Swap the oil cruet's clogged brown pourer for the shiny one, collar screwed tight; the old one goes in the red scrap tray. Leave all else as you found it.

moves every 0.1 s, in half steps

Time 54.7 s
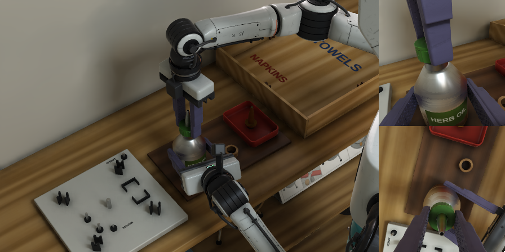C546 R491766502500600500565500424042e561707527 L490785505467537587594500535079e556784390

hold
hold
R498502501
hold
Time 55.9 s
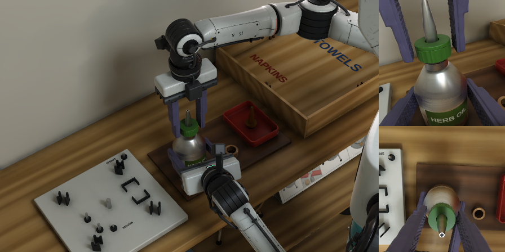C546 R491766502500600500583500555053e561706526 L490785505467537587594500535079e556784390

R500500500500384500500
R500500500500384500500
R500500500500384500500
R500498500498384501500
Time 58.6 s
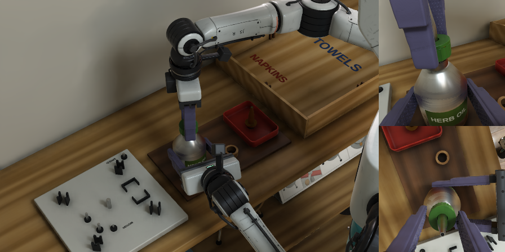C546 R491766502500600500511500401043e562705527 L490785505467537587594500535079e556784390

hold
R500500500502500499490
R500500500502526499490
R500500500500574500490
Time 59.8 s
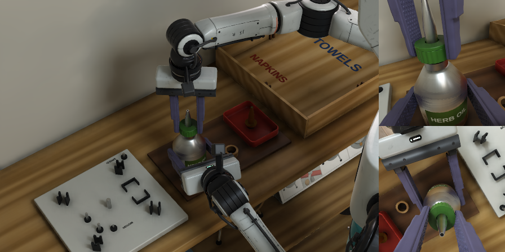C546 R491766502500600500402500520042e562705527 L490785505467537587594500535079e556784390

R500500500500616500500
R500500500500616500500
R500500500500616500500
R500500500500616500500
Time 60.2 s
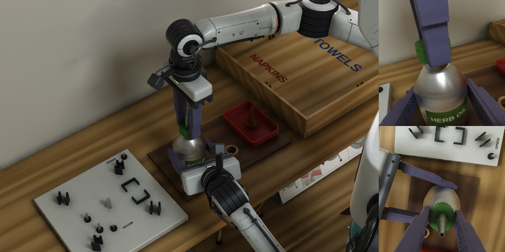C546 R491766502500600500453500588042e562705527 L490785505467537587594500535079e556784390

R500500500500616500500
R500500500500616500500e500508500
R500500500500618500500
R500500500500618500500
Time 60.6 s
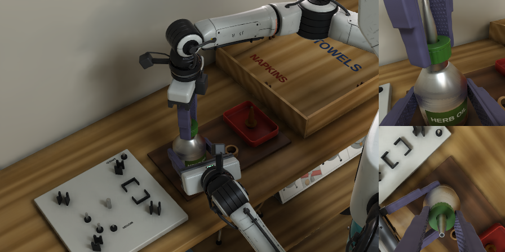C546 R491766502500600500538500592042e561706527 L490785505467537587594500535079e556783390

R500500500501616502500
R500500500501616502500
R500500500500616500500
R500500500500616500500
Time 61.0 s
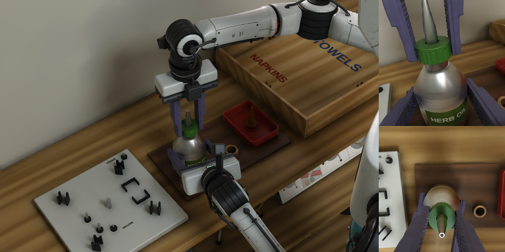C546 R491766502500600500595500530042e561707527 L490785505467537587594500535079e556783390

R500500500501616502500
R500500500501616502500
R498500501500616500500
R498500501500616500500
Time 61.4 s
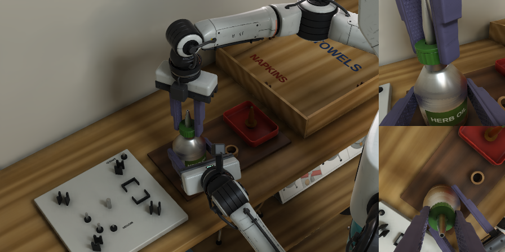C546 R491766502500600500584500446042e561707527 L490785505467537587594500535079e556783390

R500500500501590502500
R500500500501544502500
hold
hold
R500500500500500500511
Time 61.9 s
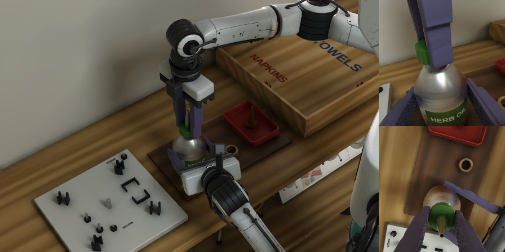C546 R491766502500600500564500424042e562707527 L490785505467537587594500535079e556783390

hold
hold
hold
R500500500501492502500
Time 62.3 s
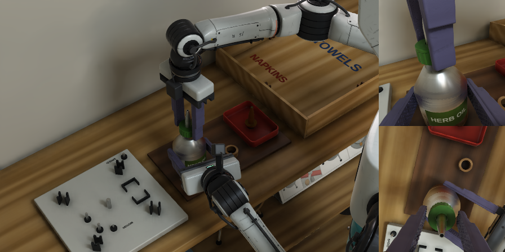C546 R491766502500600500564500424053e562707527 L490785505467537587594500535079e556783390

R500500500501452502500
R500498500502408499500
R500498500502388499500
R500500500500384500500
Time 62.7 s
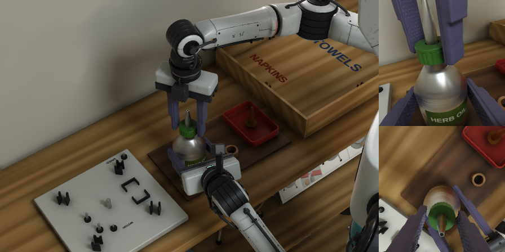C546 R491766502500600501596500471053e561707527 L490785505467537587594500535079e556783390

R500502500500384500500
R500500500500384500500
R500500500500382500500
R498500501500384500500
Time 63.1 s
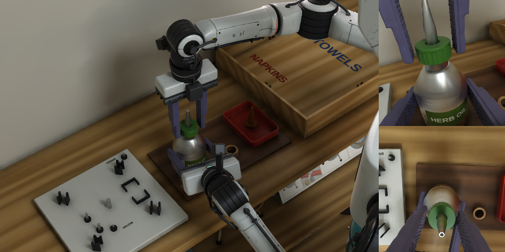C546 R491766502500600500584500555053e562706527 L490785505467537587594500535079e556783390

R500500500500384500500
R500500500500384500500
R500500500500384500500
R500500500500384500500
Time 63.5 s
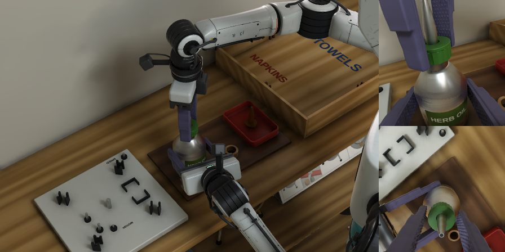C546 R491766502500600500512500599053e562706527 L490785505467537587594500535079e556783390

R500500500500384500500
R500500500500384500500
R500500500500384500500
R500500500500384500500
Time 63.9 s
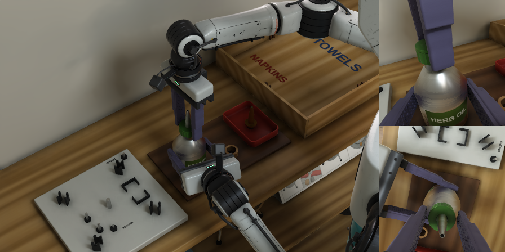C546 R491766502500600500431500572053e562706527 L490785505467537587594500535079e556783390

R500500500500384500500
R500500500500384500500
R500500500500384500500
R500500500502384499500
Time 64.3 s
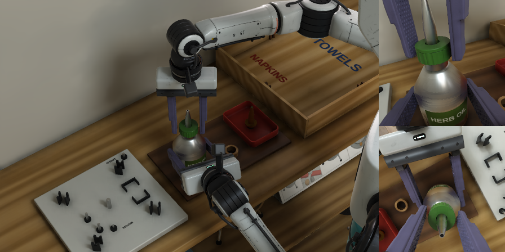C546 R491766502500600500400500493053e562705527 L490785505467537587594500535079e556783390

R500500500502384499500
R500498500500384500500
R500500500500384500500
R500500500500384500500
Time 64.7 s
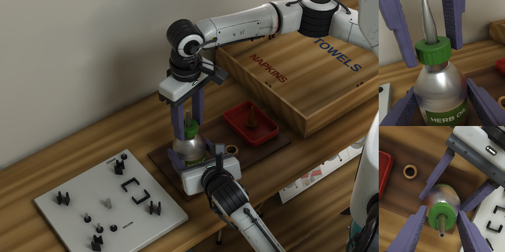C546 R491766502500600500441500419053e562705527 L490785505467537587594500535079e556783390

R500500500500384500500
R500500500500392500500
R500500500502432499500
R500500500502476499500
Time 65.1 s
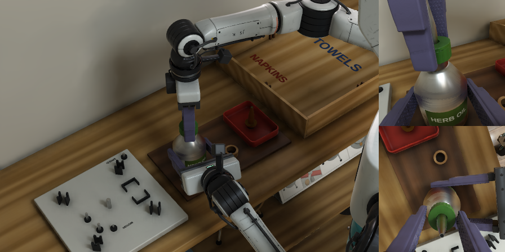C546 R491766502500600500510500400053e562705527 L490785505467537587594500535079e556783390

hold
hold
R500500500500500500460
R500500500500500500460
R500500500500500500460
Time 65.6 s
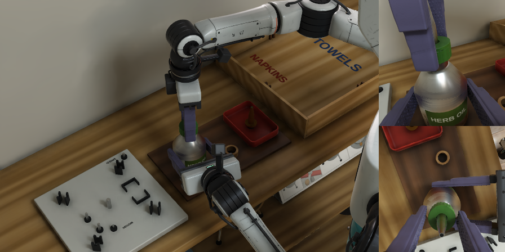C546 R491766502500600500512500401044e562705527 L490785505467537587594500535079e556783390

hold
R500500500500500500490
R500500500500500500490
R500500500500508500490
R500500500500550500500
